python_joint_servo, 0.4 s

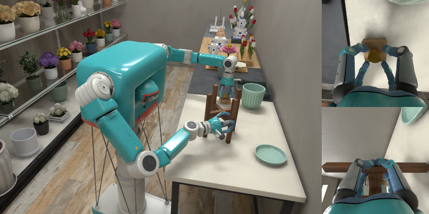R joints 41 12 -64 94 -39 -32 -58, 485 130 123, 71 70 -1, -50 50 -71, 25, tips 0 -7 121, 7 0 123, 0 32 122, -31 0 122. L joints 8 71 -4 96 -109 94 -16, 372 560 51, 0 1 -100, 91 -42 0, 47, tips 0 30 123, 30 0 123, 0 -30 123, -30 0 123. Torso joints 412. Base. Camera 602 -942 763, -36 80 -48, 91 41 1
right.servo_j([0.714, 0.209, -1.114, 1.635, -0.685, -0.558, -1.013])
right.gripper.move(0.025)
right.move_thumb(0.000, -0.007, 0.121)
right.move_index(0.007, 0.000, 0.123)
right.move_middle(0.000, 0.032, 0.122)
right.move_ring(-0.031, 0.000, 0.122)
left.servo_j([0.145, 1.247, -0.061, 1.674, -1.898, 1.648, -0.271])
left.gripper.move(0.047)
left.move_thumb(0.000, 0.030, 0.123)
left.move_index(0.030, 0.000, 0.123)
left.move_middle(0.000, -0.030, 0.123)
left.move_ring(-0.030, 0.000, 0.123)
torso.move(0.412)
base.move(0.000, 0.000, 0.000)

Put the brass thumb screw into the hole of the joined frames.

right.servo_j([0.713, 0.208, -1.112, 1.636, -0.683, -0.557, -1.010])
right.gripper.move(0.010)
right.move_thumb(0.001, 0.013, 0.107)
right.move_index(-0.025, 0.005, 0.096)
right.move_middle(0.003, -0.008, 0.098)
right.move_ring(0.009, 0.005, 0.096)
left.servo_j([0.144, 1.247, -0.061, 1.675, -1.898, 1.648, -0.271])
left.gripper.move(0.031)
left.move_thumb(0.000, 0.020, 0.123)
left.move_index(0.022, 0.000, 0.123)
left.move_middle(0.000, -0.022, 0.123)
left.move_ring(-0.024, 0.000, 0.123)
